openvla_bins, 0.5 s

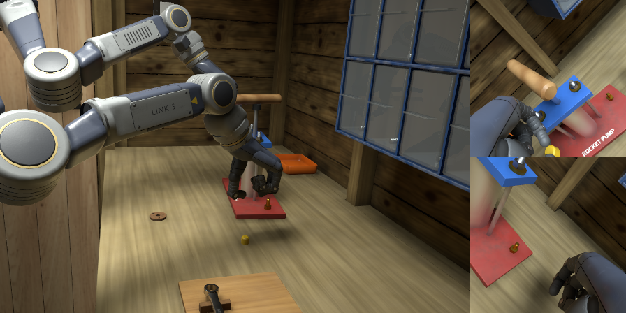R 33 83 811, -9 95 29, 88 -6 47, 15, tips 17 26 106, 17 68 108, 6 44 74, -9 40 66, -22 39 59. L -37 -89 990, -6 96 27, -100 -4 -8, 3, tips 17 -33 107, 18 -57 108, 7 -45 63, -10 -43 56, -22 -41 51. Base. Camera 377, 5 -96 -27

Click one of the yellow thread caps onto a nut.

123 160 114 126 152 135 39 128 128 128 128 128 128 128 128 128 128 128 128 128 128 128 184 123 152 128 129 129 1 128 128 128 128 128 128 128 128 128 128 128 128 128 128 128 128 128 128
